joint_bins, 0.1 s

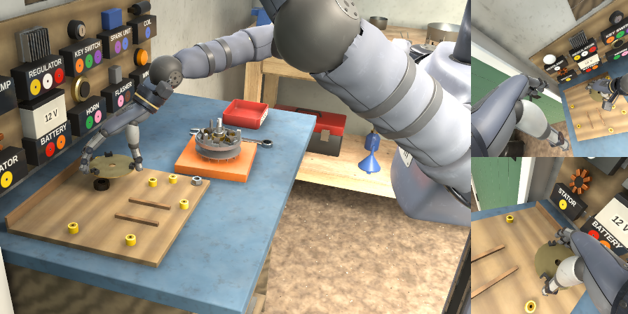R joints 95 14 -104 62 98 -41 28, 688 30 62, -10 24 -97, 91 42 1, 96, tips 0 10 125, 21 124 112, 3 118 123, -14 118 118, -29 119 90. L joints 125 20 -75 65 -100 104 -132, 580 120 443, 0 0 -100, -100 -9 0, 96, tips 15 12 123, 21 -106 124, 4 -106 125, -13 -107 122, -28 -104 102. Torso joints 603. Base. Camera 331 877 570, 12 -88 -46, -98 -17 6

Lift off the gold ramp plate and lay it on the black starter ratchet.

123 122 130 118 129 128 122 216 128 128 128 128 128 128 128 128 128 128 128 128 128 128 128 128 128 128 128 128 128 128 255 128 128 128 128 128 128 128 128 128 128 128 128 128 128 128 128 128 128 128
